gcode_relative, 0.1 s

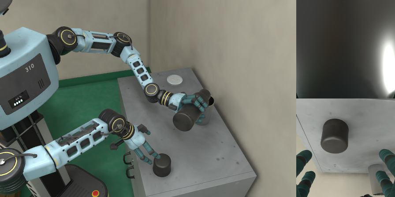R 533 137 140, 35 41 -84, -76 65 0, 96, tips 18 -56 131, 19 56 131, -19 56 131, -19 -57 131. L 655 334 210, 100 0 0, 0 24 97, 32, tips 19 24 128, 19 -24 129, -19 -25 129, -19 24 129. Camera 819 -330 913, -38 62 -69, 85 52 0

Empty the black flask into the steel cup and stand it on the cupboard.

T1 G91 G1 X0.0 Y0.0 Z0.0 A0.0 B0.0 C0.0 S96.9
T2 G91 G1 X-0.5 Y-3.3 Z-9.2 A4.1 B-0.1 C-0.3 S17.1
